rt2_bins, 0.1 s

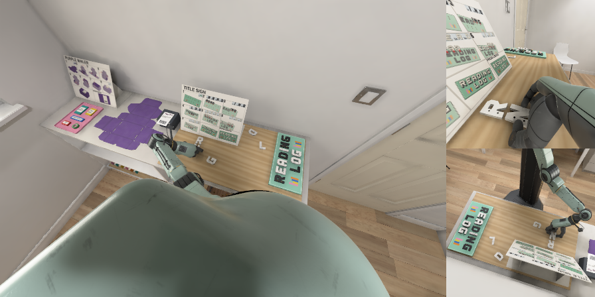R 351 512 19, 47 16 -86, 32 -95 0, 19, tips 23 29 129, 23 82 131, 8 53 81, -13 49 72. Base. Head 41 58. Camera 82 45 843, 40 34 -85, 65 -76 0

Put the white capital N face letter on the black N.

0 129 127 138 128 128 130 246 128 128 128 128 128 128 128 128 128 128 128 127 128 128 128 128 128
